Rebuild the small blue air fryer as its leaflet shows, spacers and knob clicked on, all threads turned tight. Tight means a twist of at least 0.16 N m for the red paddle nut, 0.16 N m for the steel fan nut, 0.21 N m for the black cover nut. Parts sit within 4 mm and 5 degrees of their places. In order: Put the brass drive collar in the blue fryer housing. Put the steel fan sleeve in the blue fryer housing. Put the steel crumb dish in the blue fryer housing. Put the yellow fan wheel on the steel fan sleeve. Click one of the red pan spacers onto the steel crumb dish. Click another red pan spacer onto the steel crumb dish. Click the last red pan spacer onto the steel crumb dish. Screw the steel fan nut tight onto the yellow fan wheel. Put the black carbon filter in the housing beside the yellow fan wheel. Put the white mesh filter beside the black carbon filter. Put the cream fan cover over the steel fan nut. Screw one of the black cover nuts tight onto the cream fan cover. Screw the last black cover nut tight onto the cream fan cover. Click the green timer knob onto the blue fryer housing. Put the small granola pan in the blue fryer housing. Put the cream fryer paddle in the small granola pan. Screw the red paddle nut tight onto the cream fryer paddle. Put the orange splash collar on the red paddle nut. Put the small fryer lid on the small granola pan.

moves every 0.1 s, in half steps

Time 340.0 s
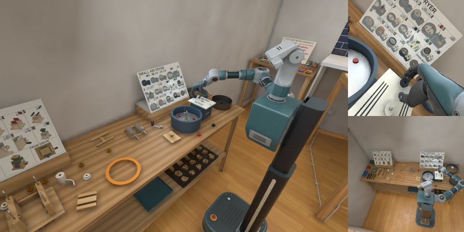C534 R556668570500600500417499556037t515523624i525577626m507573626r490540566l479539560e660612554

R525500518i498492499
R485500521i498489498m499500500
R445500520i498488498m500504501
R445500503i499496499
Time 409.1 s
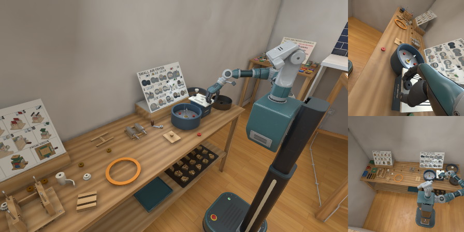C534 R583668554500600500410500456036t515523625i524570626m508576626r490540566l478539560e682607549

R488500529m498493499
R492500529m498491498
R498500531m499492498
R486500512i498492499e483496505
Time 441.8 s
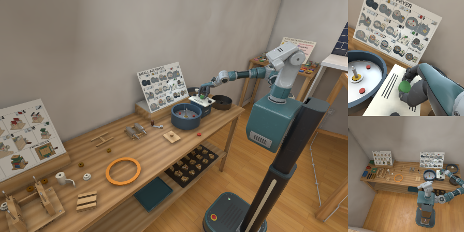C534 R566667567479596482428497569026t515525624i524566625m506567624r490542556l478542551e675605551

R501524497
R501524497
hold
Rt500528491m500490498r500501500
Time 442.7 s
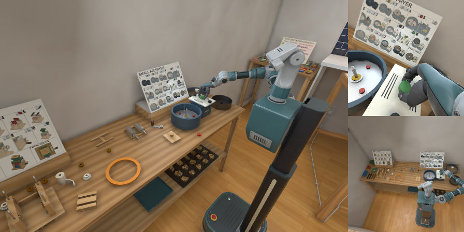C534 R566667567479596482428497569026t516525624i524565625m506566624r490543556l478542551e675606551

hold
R500498496
hold
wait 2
Rt499528491
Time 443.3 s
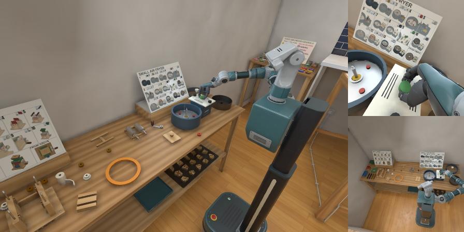C534 R566667567479596482428497570026t516525624i524565625m506566625r490543556l478542551e675606551

hold
hold
hold
Rt499520494i498491497m500492497
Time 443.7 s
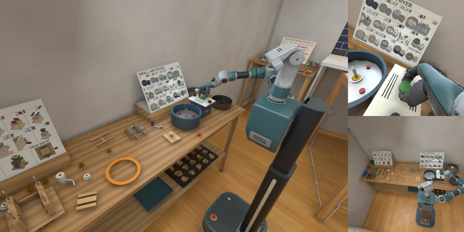C534 R566667567479596482428497570026t515525624i524565625m506567625r490543556l478542551e675606551

Rt500506499i499497499m500498499
Rt500499500i500501500m500501500
Rt500499500i500501500m500501500
Rt500498500i500501500m500502500
Rt500498500i500502500m500502500
Rt500495500i500507500m500506500r500499502l500499501
Rt500494500i500509500m500507501r500497503l500499504
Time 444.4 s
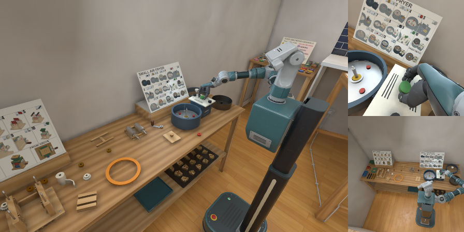C534 R566667567479596482428497569034t515521624i524569625m506571625r490543556l478541551e675606551

Rt500496500i500507500r500498506l500499503
Rr500499504l501499505
Rm500501500r500500503
R501496497501500497500r500500502l500500503
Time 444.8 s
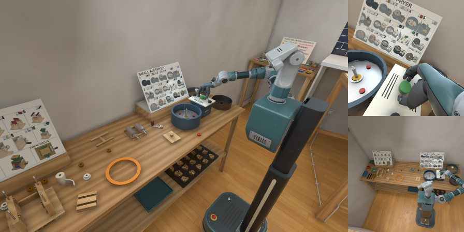C534 R566667567479596482428497569045t515517624i524576625m506576625r490541562l478540556e675606551

R501488497r500500502l500500502
R498472496r500500502l500500502
R498460496r500500502
R498470496r500500502
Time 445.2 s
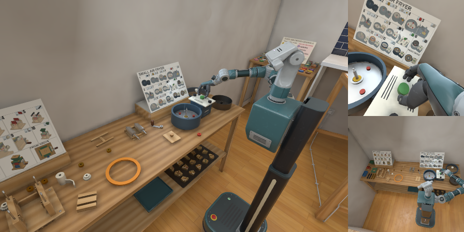C534 R566662567480596482428498569045t515517624i524576625m506576625r490541564l478540559e676604551

Rr500500502l501500501
hold
Rl501499501
hold
Rt500501500m500499500
R508492503t500502500i500499500
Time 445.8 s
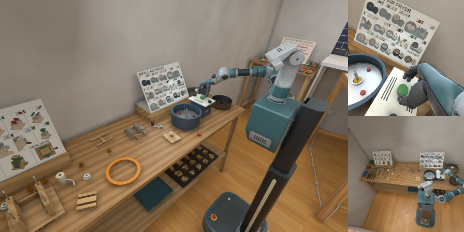C534 R566661567480596482428498569045t515517624i524576625m506576625r490540566l479539560e675604551

R522482513500498500500t500510499i500496500m500495499r500500499l500500499
R544478530501492497500t500503500i500497500m500498500r500499500
R564484547505482496500t500507499i500496500m500496499r500500499
R576490555509472494500t500497500i500499500m500500501r500500501
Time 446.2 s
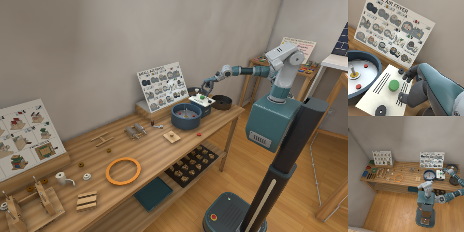C534 R574658573482597482424498565035t515523624i524573625m506573625r490540566l479539559e683605549

R576496555508468493500i500501500
R572498551510466492500i500501500l500500501e532508487
R567498548510464494500m500501500
R566496546510464494500
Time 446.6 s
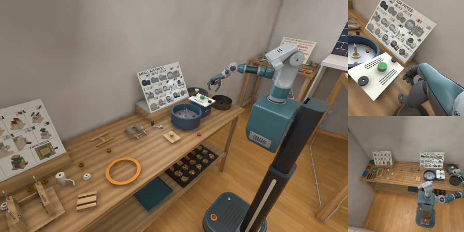C534 R590657585491598485410498544038t515520624i524573625m506573626r490540567l479539560e690608546

R564498545510464494500
R565502543511464495500
R566506545511464495500
R566516545511466495500
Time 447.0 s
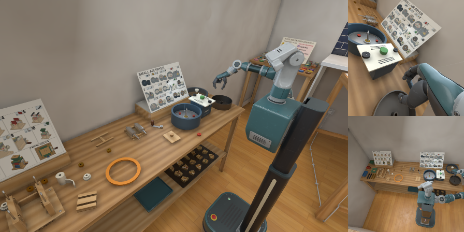C534 R604658595497600490402499520038t515520624i524573625m506574626r490540567l479539560e692610545

R566528546514466497500e495508504
R559552539512466497500e490510506
R544574528510470498500e484514509
R526584515508478499500
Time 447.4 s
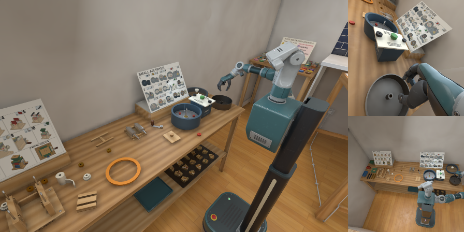C534 R616668604500600498400500496038t515520624i524573625m506574626r490540567l479539560e691612546

R509578505
R501562497502496499500
R500546496
R500526496
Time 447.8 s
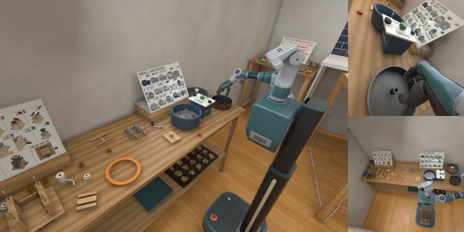C534 R617682605500600499400500491038t515520624i524573625m506574626r490540567l479539560e689616547

hold
R498500496
hold
hold
R501506497
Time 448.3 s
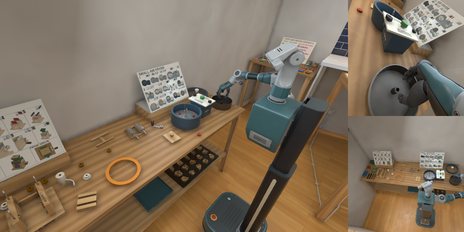C534 R617684605500600499400500491038t515520624i524573625m506574626r490540567l479539560e689617547

R504522498
R504540498
R501554497502500499500
R501556497
